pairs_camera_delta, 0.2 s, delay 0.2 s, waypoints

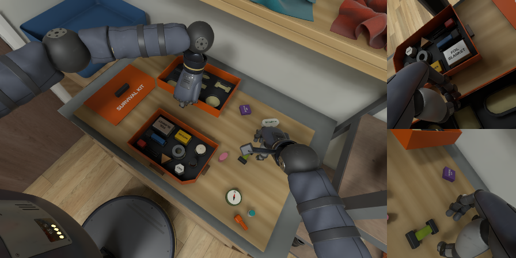R 212 62 622, -4 46 89, 16 -87 46, 45, tips 15 17 125, 24 77 126, 6 77 125, -10 41 66, -21 39 59. L -22 -109 661, 12 17 98, 45 -89 9, 0, tips 15 -39 124, 23 -53 125, 7 -54 124, -10 -42 56, -22 -41 51. Base. Camera 642, 4 -46 -89

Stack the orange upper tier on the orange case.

R: position x=+21 y=-25 z=+14 rotation rx=-0.5 ry=+7.9 rz=+14.9 thumb thumb_x=+0 thumb_y=+0 thumb_z=+0 index index_x=+0 index_y=+0 index_z=+0 middle middle_x=+0 middle_y=+0 middle_z=+0 ring ring_x=+0 ring_y=+0 ring_z=-1 little little_x=+0 little_y=+0 little_z=+0 | L: position x=+17 y=+23 z=-23 rotation rx=+1.0 ry=-8.1 rz=-15.8 grip=+1 thumb thumb_x=+3 thumb_y=-25 thumb_z=-11 index index_x=-2 index_y=+12 index_z=-5 middle middle_x=-2 middle_y=+10 middle_z=-5 ring ring_x=+0 ring_y=+0 ring_z=+0 little little_x=+0 little_y=+0 little_z=+0 | base forward=+0 left=+0 turn_left=+0.0
